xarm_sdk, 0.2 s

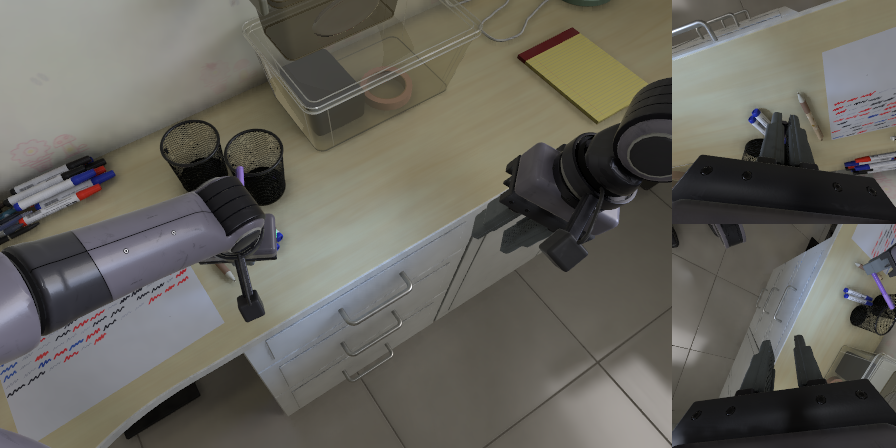R 456 94 205, 3 37 -93, 10 92 37, 28. L 423 410 76, 23 19 -96, -33 94 10, 8. Camera 158 197 687, 48 14 -86, 23 -97 -3
right.set_servo_cartesian([456.2, 93.8, 205.5, 158.5, -0.8, 174.0])
right.set_gripper_position(249)
left.set_servo_cartesian([423.3, 410.0, 75.8, 173.8, 16.0, -162.2])
left.set_gripper_position(75)

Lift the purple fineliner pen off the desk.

right.set_servo_cartesian([475.1, 115.5, 193.8, 150.7, -1.3, 171.6])
left.set_servo_cartesian([437.8, 386.1, 77.2, 168.3, 22.1, -179.0])
left.set_gripper_position(2)
